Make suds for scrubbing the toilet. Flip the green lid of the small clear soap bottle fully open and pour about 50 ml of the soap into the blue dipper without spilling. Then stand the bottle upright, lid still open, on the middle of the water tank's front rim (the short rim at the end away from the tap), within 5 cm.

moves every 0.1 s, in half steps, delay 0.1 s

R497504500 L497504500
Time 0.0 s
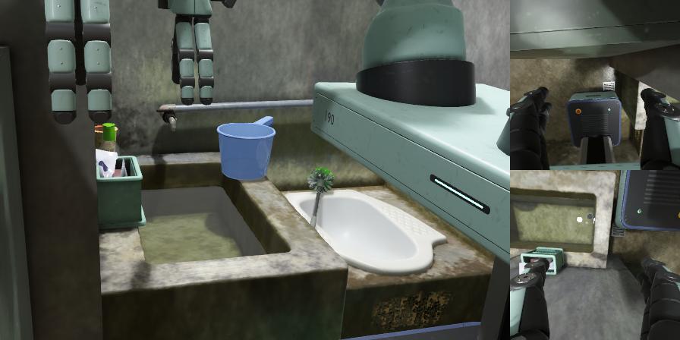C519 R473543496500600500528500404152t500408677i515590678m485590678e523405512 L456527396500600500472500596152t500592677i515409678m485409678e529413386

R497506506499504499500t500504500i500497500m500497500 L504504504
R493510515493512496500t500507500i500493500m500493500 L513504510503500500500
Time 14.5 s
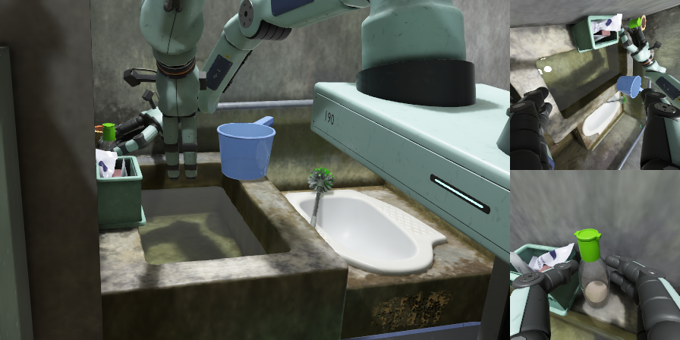C519 R420601581426540446447514584049t500461677i515526678m485538678e506518560 L471565503499574567493433574152t500592677i515409678m485409678e499455398

R499500501t500521494i500485495m500485497 L499504501
R500496503i500484495m500484497 L499506504501502499500
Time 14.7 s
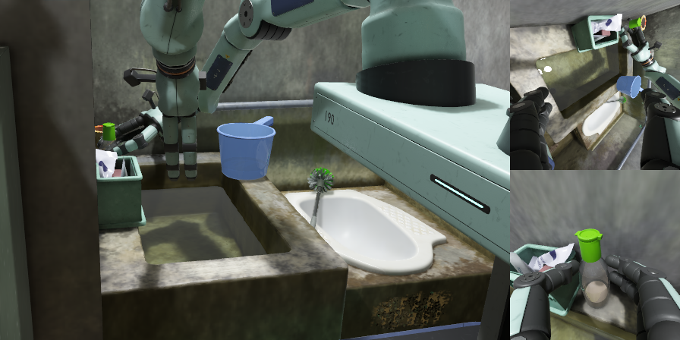C519 R420601581426540446447514584045t500463676i515526677m485536677e506518560 L471565503499574567493433574152t500592677i515409678m485409678e499455398

R506486506 L498508510503502500500
R513474510 L498508516506502500500
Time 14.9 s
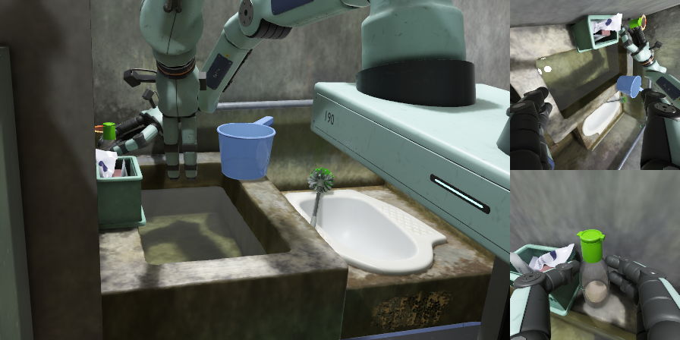C519 R420600582426540446447514584043t500465676i515526677m485535677e506517560 L471566504500574567493433574152t500592677i515409678m485409678e499455398

R531464523 L501512524507502502500
R556458541 L499514528510502502500
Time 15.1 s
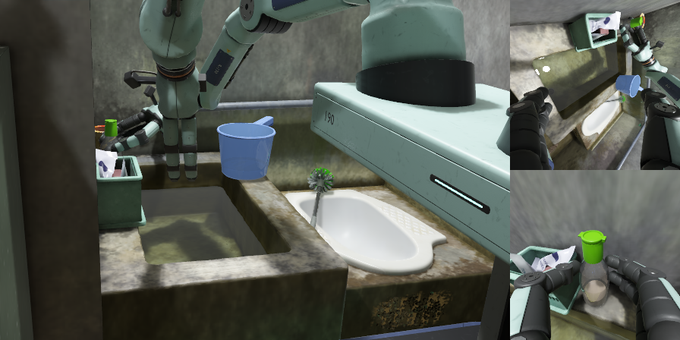C519 R421598582426540446447514584043t500465676i515526677m485535677e506513561 L471566505500573569494432573152t500592677i515409678m485409678e498457398

R577458543497502500500 L504518535511504500500
R583460523493506498500 L502518537513504502500
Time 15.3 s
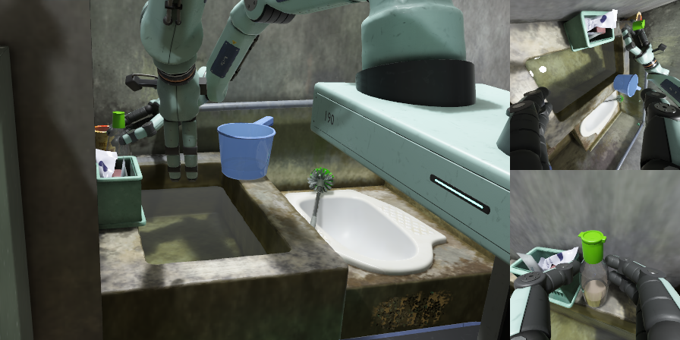C519 R427593586426540447447514584043t500465676i515526677m485535678e509508564 L471567508501571571495429571152t500592677i515409678m485409678e496461398

R581466500492508500500 L502520540513504502500
R571472479490510498500 L502518540513504502500
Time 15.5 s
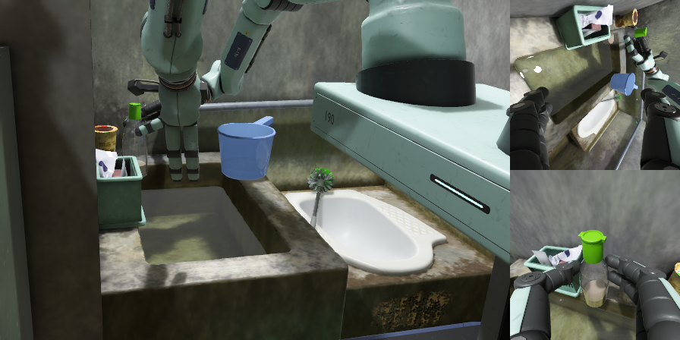C519 R436589590424539448449516585043t500465676i515526677m485535678e514501567 L472569513502568574496426568152t500592677i515409678m485409678e494466398

R562480463490512498500e534422512 L502518537511504503500
R559480454489512500500e530432508 L502518537511504503500
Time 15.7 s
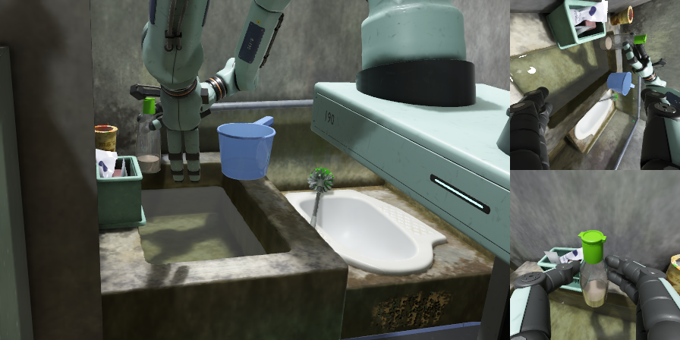C519 R444585588422538450453518586043t500465676i515526677m485535677e518492569 L472571517503564576498424565152t500592677i515409678m485409678e493472398

R563482447487512498500e537436506 L502518537513504502500
R569480445486514497500e542438506 L502520537513504502500
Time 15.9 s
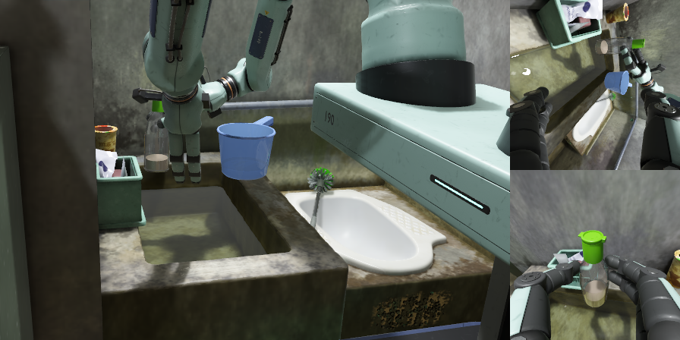C519 R450583583420536452458522588043t500465676i515526677m485535678e521484570 L473572521503562579500421562152t500592677i515409678m485409678e492477398

R573478438484516498500 L502518537513504502500
R576476435484518498500 L502516537513502502500
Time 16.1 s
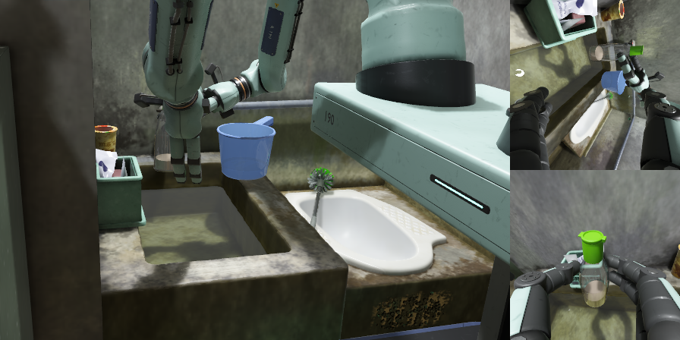C519 R457581577418535455463526589043t500465676i515526677m485535678e525477570 L473574525504558581501419558152t500592677i515409678m485409678e491484399

R573478438484516498500 L501516530510502502500
R563480447486512500500 L500514523507502502500
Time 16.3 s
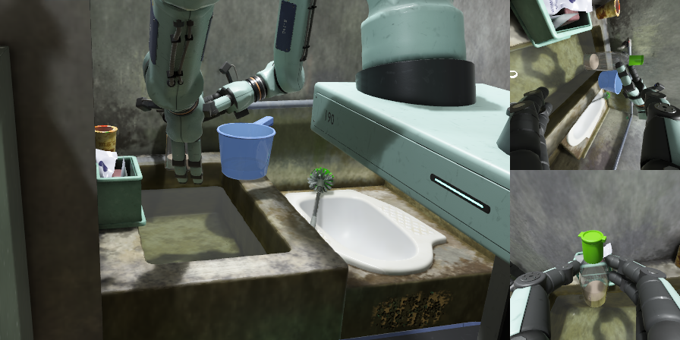C519 R466578571415533460470531590043t500465676i515526677m485535678e529471570 L474575529505554584502416554152t500592677i515409678m485409678e491490400

R546486461489508500500 L500510517506502500500
R529492472493506501500 L501510513
